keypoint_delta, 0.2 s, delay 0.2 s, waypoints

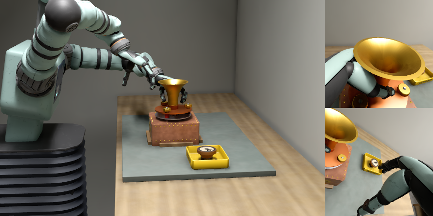R -79 290 1439, 0 100 0, 91 0 -42, 81, tips 12 -11 103, 20 89 104, 6 90 105. L 34 363 1549, 6 59 -81, -99 -4 -10, 50, tips 13 -8 105, 20 -71 106, 5 -70 106. Base. Camera 1363, 0 25 97, 100 1 0

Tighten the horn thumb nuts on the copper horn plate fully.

R500500500500500500500500499t500500500i500499500m500499500 L499500507496499500505499501t500500500i500500500m500500500 B500500500
